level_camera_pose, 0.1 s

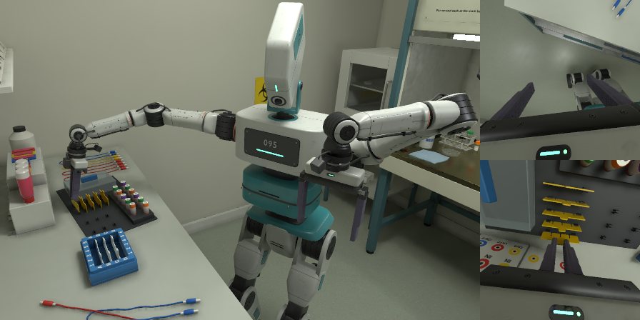R -656 706 1210, -17 97 -14, 63 0 -77, 16. L 227 501 729, 0 100 0, -83 0 56, 128. Base. Camera 781, 1 41 91, 100 -2 0
R336677552483597486563500423016 L557625432500600500417500556128 B500500500

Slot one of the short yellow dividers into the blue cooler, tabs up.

R337667552483597486563500423000
